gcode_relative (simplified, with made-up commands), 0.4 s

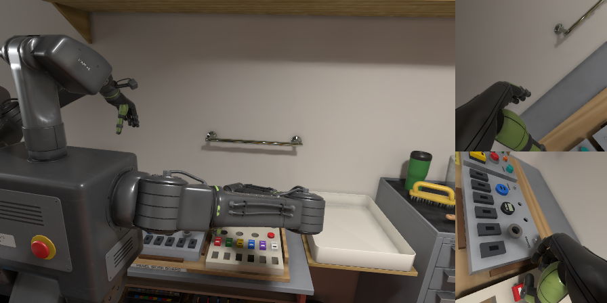R 456 -198 79, 0 0 -100, 62 79 0, 10, tips 17 30 106, 18 65 107, 6 43 74, -10 40 66, -22 39 60. L 527 148 428, 0 0 -100, -100 0 0, 96, tips 15 12 123, 21 -106 124, 4 -106 125, -13 -107 122, -28 -104 102. Base. Camera -393 -434 681, 93 20 -31, 22 -98 3

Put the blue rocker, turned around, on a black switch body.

T1 G91 G1 X7.2 Y-99.8 Z-1.1 A0.2 B-0.1 C-29.6 S9.5
T2 G91 G1 X0.6 Y-0.5 Z-0.2
